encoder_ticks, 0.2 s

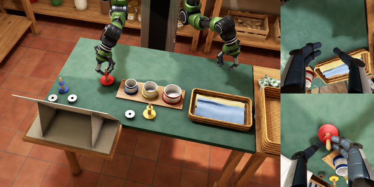R joints -11 0 113 -27 -83 -139, 499 -191 81, 0 0 -100, -83 56 0, 22, tips 0 -20 145, 12 19 147, -12 19 147. L joints 34 -11 132 -16 -84 -158, 347 440 127, 0 0 -100, 50 86 0, 31, tips 0 25 145, 12 -23 146, -12 -23 147. Torso joints 690. Base. Camera 1524 223 1187, -63 -13 -76, -22 97 1
1924,2044,3337,1736,1103,467,22,0,-20,145,12,19,147,-12,19,147,2439,1922,3551,1866,1093,247,31,0,25,145,12,-23,146,-12,-23,147,690,0,0,2048

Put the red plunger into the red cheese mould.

1924,2044,3337,1736,1103,467,13,0,-16,145,12,14,147,-12,14,147,2439,1922,3551,1866,1093,247,31,0,25,145,12,-24,147,-12,-24,146,690,0,0,2048
